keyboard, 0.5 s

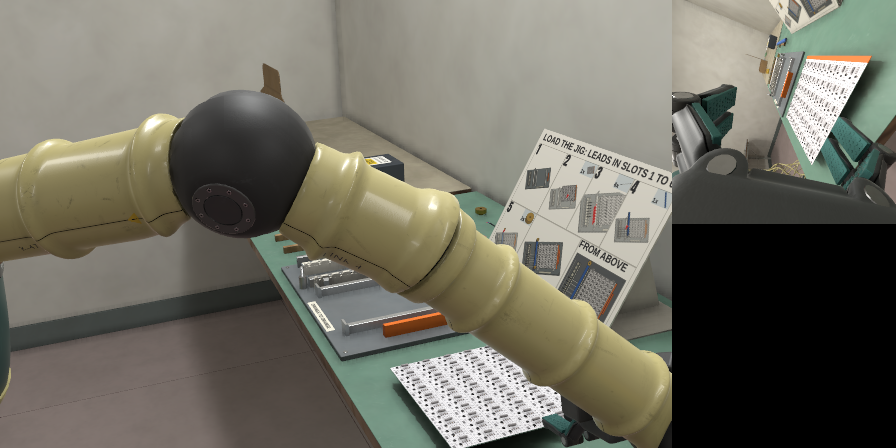R 234 502 834, -27 23 93, 8 97 -22, 112. Base. Camera 642, -2 33 94, 100 7 0

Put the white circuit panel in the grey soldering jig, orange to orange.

> a3 f2 s8 q1 j1
